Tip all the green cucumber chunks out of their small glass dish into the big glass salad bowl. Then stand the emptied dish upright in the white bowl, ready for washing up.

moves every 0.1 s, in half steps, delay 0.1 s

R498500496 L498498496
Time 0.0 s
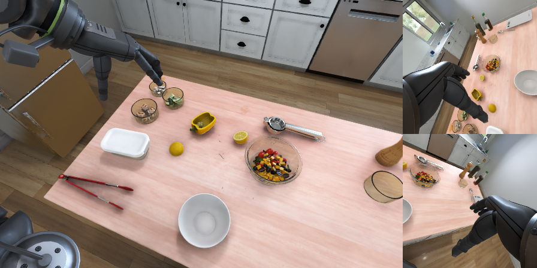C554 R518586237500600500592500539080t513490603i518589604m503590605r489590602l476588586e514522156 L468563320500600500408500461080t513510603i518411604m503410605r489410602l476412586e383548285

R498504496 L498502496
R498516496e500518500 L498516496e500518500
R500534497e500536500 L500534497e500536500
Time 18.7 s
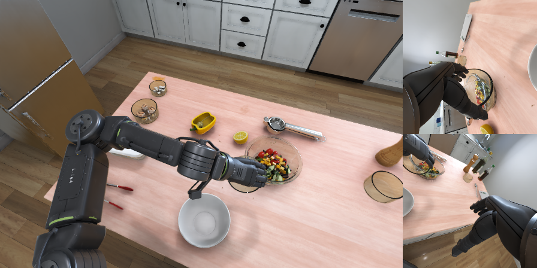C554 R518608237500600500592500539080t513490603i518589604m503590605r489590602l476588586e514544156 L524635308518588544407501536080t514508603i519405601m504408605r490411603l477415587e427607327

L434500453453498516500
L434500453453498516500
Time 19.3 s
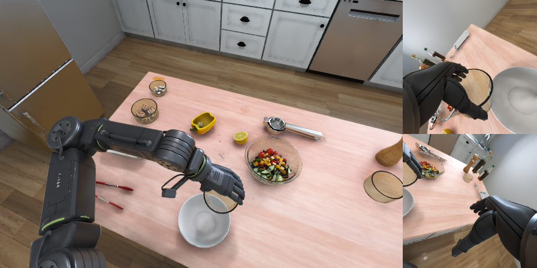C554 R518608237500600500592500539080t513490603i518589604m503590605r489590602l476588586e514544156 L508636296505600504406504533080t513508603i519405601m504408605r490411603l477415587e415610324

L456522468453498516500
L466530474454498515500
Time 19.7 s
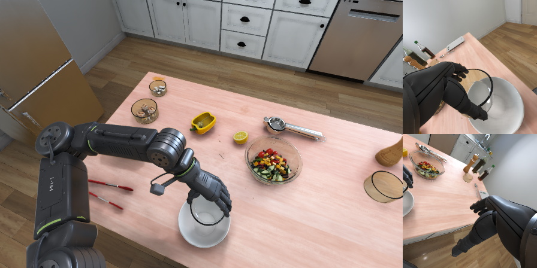C554 R518608237500600500592500539080t513490603i518589604m503590605r489590602l476588586e514544156 L499639289497597477405504532080t513508603i519405601m504408605r490411603l477415587e408612322

L488526492472498510500
L493518493483498506500
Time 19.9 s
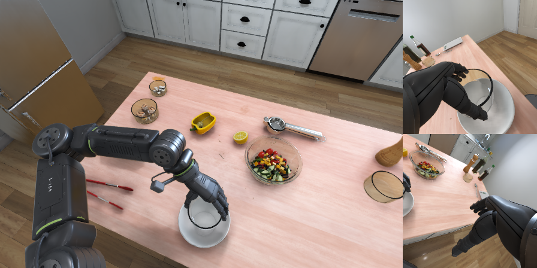C554 R518608237500600500592500539080t513490603i518589604m503590605r489590602l476588586e514544156 L498642288494594466405505530080t513508603i519405601m504408605r490411603l477415587e406613321

L496508496492500503500
hold
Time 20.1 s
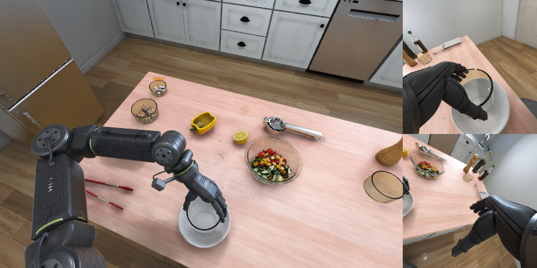C554 R518608237500600500592500539080t513490603i518589604m503590605r489590602l476588586e514544156 L497644287492591460405504530080t513508603i519405601m504408605r490411603l477415587e406613321

L498498496t497470501r502508502
hold
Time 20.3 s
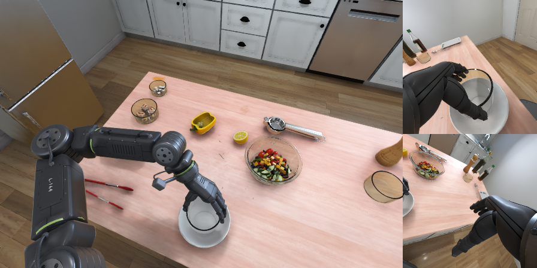C554 R518608237500600500592500539080t513490603i518589604m503590605r489590602l476588586e514544156 L497645287491590458405504529080t513508603i519405601m504408605r490411603l477415587e406613321

hold
L498508496e500508500
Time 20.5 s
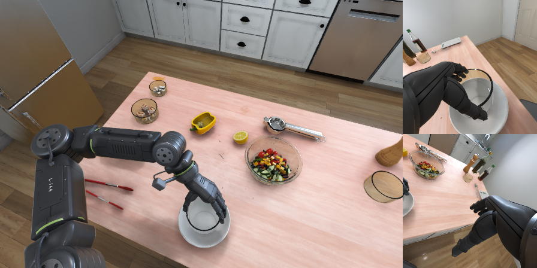C554 R518608237500600500592500539080t513490603i518589604m503590605r489590602l476588586e514544156 L497645287491590458405504529080t513508603i519405601m504408605r490410603l477415587e406613321

L498520496
L498540496
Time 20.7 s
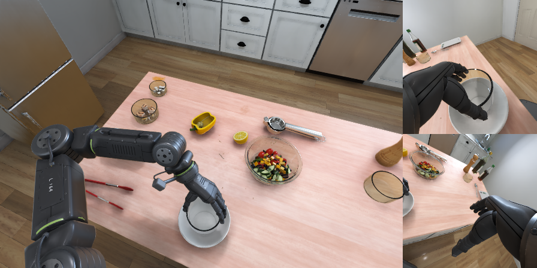C554 R518608237500600500592500539080t513490603i518589604m503590605r489590602l476588586e514544156 L497646287491590458405504530080t513508603i519405601m504408605r490410603l477415587e406613321

L498556496
L498564496
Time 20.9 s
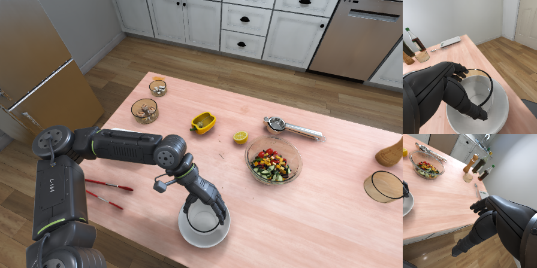C554 R518608237500600500592500539080t513490603i518589604m503590605r489590602l476588586e514545156 L497649287491590458405504530080t513508603i519405601m504408605r490410603l477415587e405614321

L498562496
L498548496t498471501
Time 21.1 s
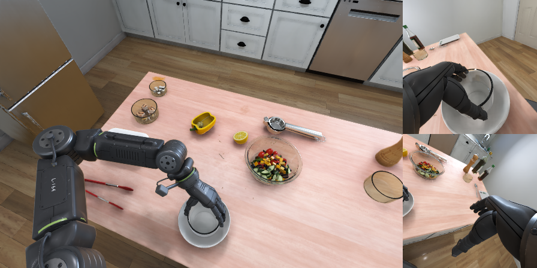C554 R518608237500600500592500539080t513490603i518589604m503590605r489590602l476588586e514545156 L497655287491590458405504530080t513508603i519405601m504408605r490410603l477415587e405614321

L500534497
L500520497
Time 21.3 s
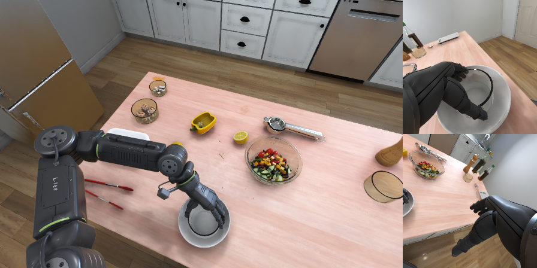C554 R518608237500600500592500539080t513490603i518589604m503590605r489590602l476588586e514545156 L497659287491590458405504530080t513508603i519405601m504408605r490410603l477415587e406614321

L500510497501500499500
hold
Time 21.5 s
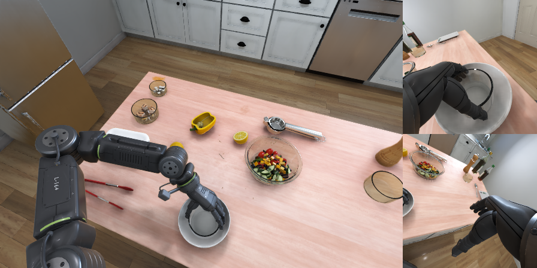C554 R518608237500600500592500539080t513490603i518589604m503590605r489590602l476588586e514545156 L497661287491590458405504530080t513508603i519405601m504408606r490411603l477415587e406614321

hold
hold
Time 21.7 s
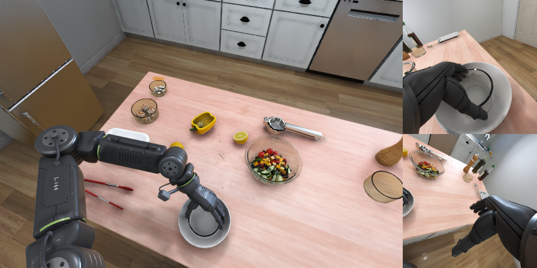C554 R518608237500600500592500539080t513490603i518589604m503590605r489590602l476588586e514545156 L497661287492591458405505530080t513508603i519405601m504408606r490411603l477415587e406615321

L501500496t498477502i497524506m501518502r501506501l500501501
Lt499493501i499508503m500506501r500502501l500500501
L503500494t500501500i500499500m500499500r500499500l500499500
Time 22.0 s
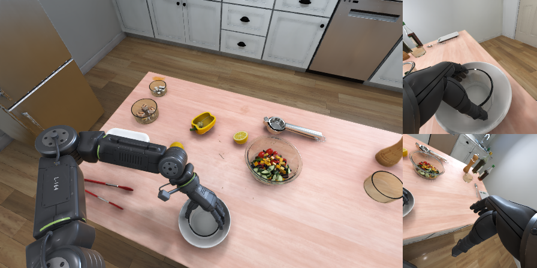C554 R518608237500600500592500539080t513490603i518589604m503590605r489590602l476588586e514545156 L497661287492591458405505530080t514508603i519405601m504408606r490411603l477415587e406615321

L504500493m500499499r501499499l500498499
L503498494t499502500i500500499m501499499r501499499l500496498
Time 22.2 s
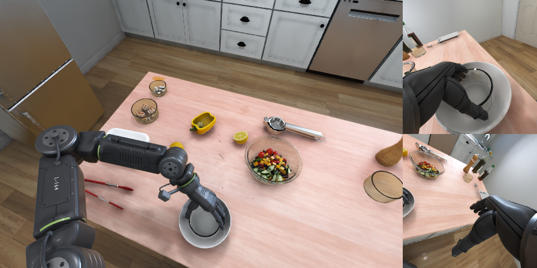C554 R518608237500600500592500539080t513490603i518589604m503590605r489590602l476588586e514545156 L497661286492591458405505530080t514509603i519402600m503406605r489409602l476415587e406615321

L501492496t499501500i500500499m501499498r501498498l500496497
L500484497t500503499i499496496m500495496r500494497l500496497
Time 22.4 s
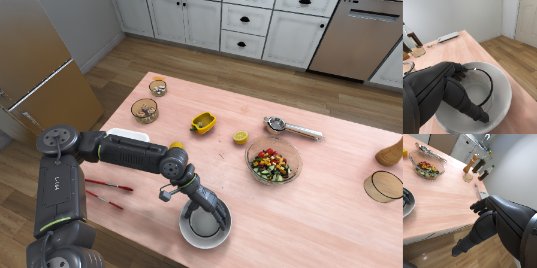C554 R518608237500600500592500539080t513490603i518589604m503590605r489590602l476588586e514545156 L498661286492591458405505530080t514513602i519401599m504405605r490409602l476414587e407614321

L500472497t500510494i499489491m500493493r500492495l499489491
L501452496t499513491i499489491m499491492r499489493
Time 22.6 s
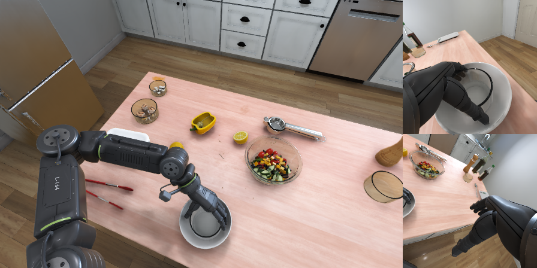C554 R518608237500600500592500539080t513490603i518589604m503590605r489590602l476588586e514545156 L498661286492591458405505530080t513514602i519400598m504404603r490407600l477413586e407614321

L505434494t500509494i499495496m499496496r500494496l499491493
L515416489t498505496i499501501m500499500l500496497
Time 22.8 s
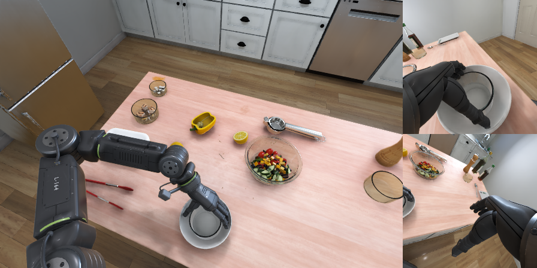C554 R518608237500600500592500539080t513490603i518589604m503590605r489590602l476588586e514545156 L498657286492591459405505530080t513520599i518393592m504399598r490401597l477406582e407614321

L529406483t499500499i500504504l500497497
L546404477t500498500i500505504m500501501
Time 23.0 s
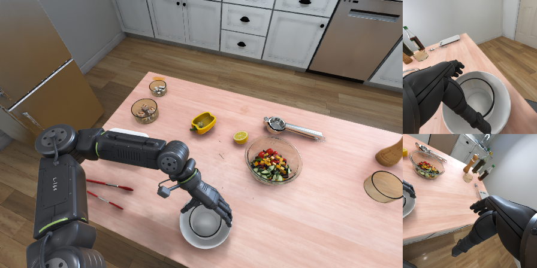C554 R518608237500600500592500539080t513490603i518589604m503590605r489590602l476588586e514545156 L499651286492591459405505529080t513525595i518392591m503397597r490398595l476403579e407614322

L554410474t501498501i500505504
L549430477i500504503
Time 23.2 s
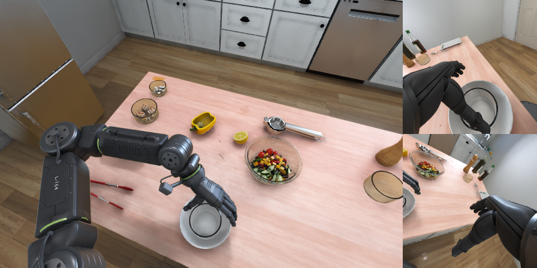C554 R518608237500600500592500539080t513490603i518589604m503590605r489590602l476588586e514545156 L502643284492591459405505530080t512524595i518394594m504397598r490398595l476402578e412613323

L533450482t500499501
L517472488
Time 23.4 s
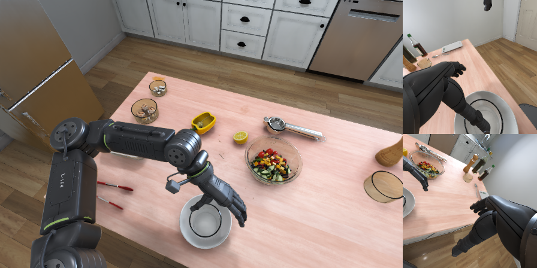C554 R518608237500600500592500539080t513490603i518589604m503590605r489590602l476588586e514545156 L507636282491591459405504530080t513523596i518397596m503398598r490398595l476401577e418611325

hold
hold
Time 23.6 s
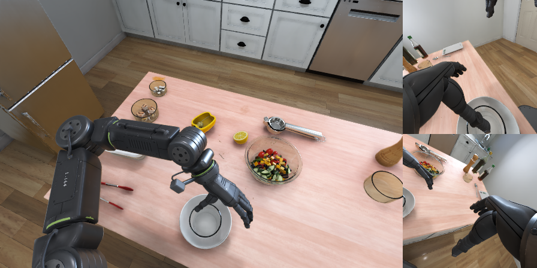C554 R518608237500600500592500539080t513490603i518589604m503590605r489590602l476588586e514545156 L509633281491591459405504530080t513522596i518398596m503398598r490398595l476401577e421610326

hold
hold
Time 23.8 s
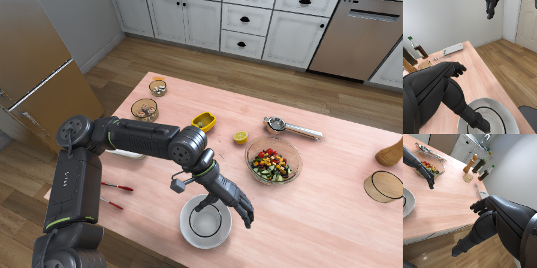C554 R518608237500600500592500539080t513490603i518589604m503590605r489590602l476588586e514545156 L509633281492591459405505530080t513522596i518398597m503398598r490398595l476401577e421610326

hold
hold
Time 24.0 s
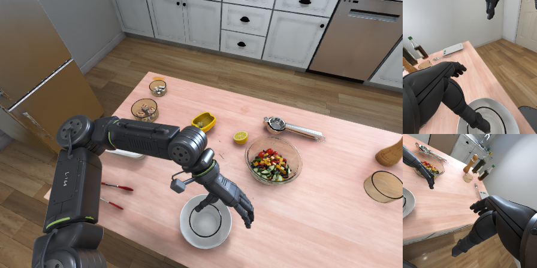C554 R518608237500600500592500539080t513490603i518589604m503590605r489590602l476588586e514545156 L509633281492591459405505530080t513522596i518398597m503398598r490398595l476401577e421610326

hold
L499500499
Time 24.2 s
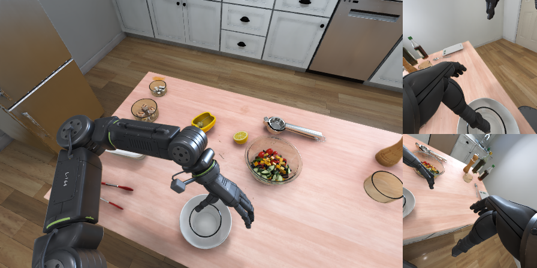C554 R518608237500600500592500539080t513490603i518589604m503590605r489590602l476588586e514545156 L509633281492591458405505530080t513522596i518398597m503398598r490398595l476401577e421610326

hold
L500500497
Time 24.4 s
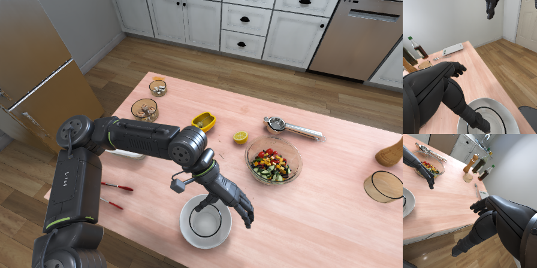C554 R518608237500600500592500539080t513490603i518589604m503590605r489590602l476588586e514545156 L509633281492591458405505530080t513522596i518398597m503398598r490398595l476401577e421610326

hold
hold
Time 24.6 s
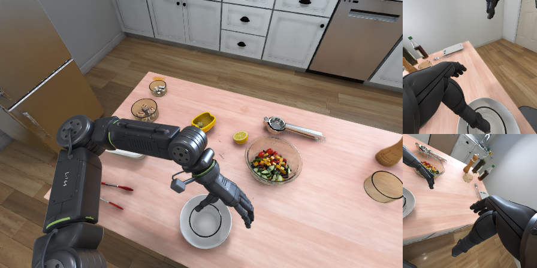C554 R518608237500600500592500539080t513490603i518589604m503590605r489590602l476588586e514545156 L509633281492591458405505530080t513522596i518398597m503398598r490398595l476401577e421610326

done
